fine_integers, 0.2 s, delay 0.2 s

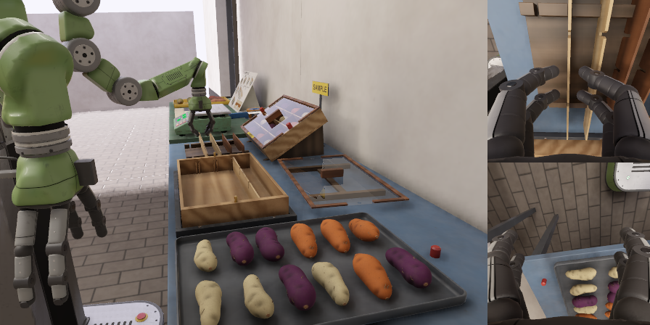R 275 -538 145, 0 0 -100, 0 100 0, 126, tips 18 -74 147, 18 74 147, -18 74 147, -18 -74 147. L 410 435 94, 0 0 -100, 99 12 0, 24, tips 18 20 147, 18 -20 147, -18 -20 147, -18 20 147. Base. Camera 489 -951 398, 6 95 -31, 100 -8 -4
27494,-53777,14548,-1,-31400,-12,12610,1842,-7386,14667,1842,7368,14672,-1842,7368,14672,-1842,-7367,14672,40954,43537,9367,20808,23537,-65,2404,1846,1990,14689,1842,-2014,14688,-1842,-1987,14662,-1842,1997,14667,0,0,0

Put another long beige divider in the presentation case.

27487,-53788,14538,-1,-31406,-9,12610,1842,-7381,14668,1842,7362,14674,-1842,7362,14674,-1842,-7362,14674,40944,43297,7785,20820,23555,-27,2411,1846,1992,14685,1842,-2024,14683,-1842,-1997,14657,-1842,2008,14662,-9,6,-1
